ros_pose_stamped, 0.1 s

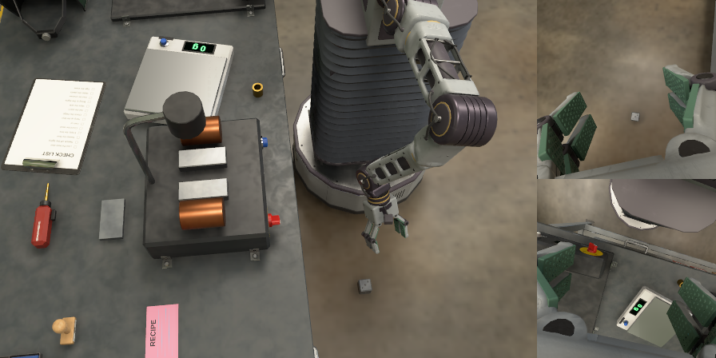R 298 -71 1273, 0 0 -100, 0 100 0, 112. L 84 637 662, -20 51 -83, 91 41 3, 90. Camera 425 1177 2134, 0 -47 -89, -100 8 -4
right_pose: {position: {x: 0.2980, y: -0.0713, z: 1.2731}, orientation: {x: 0.000, y: -1.000, z: 0.001, w: 0.001}}
right_gripper: {position: 0.1119}
left_pose: {position: {x: 0.0841, y: 0.6369, z: 0.6618}, orientation: {x: -0.515, y: -0.808, z: -0.169, w: 0.233}}
left_gripper: {position: 0.0900}

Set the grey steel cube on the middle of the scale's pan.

right_pose: {position: {x: 0.2982, y: -0.0711, z: 1.2730}, orientation: {x: 0.000, y: -1.000, z: 0.000, w: 0.001}}
left_pose: {position: {x: 0.0783, y: 0.6212, z: 0.6111}, orientation: {x: -0.576, y: -0.762, z: -0.188, w: 0.227}}
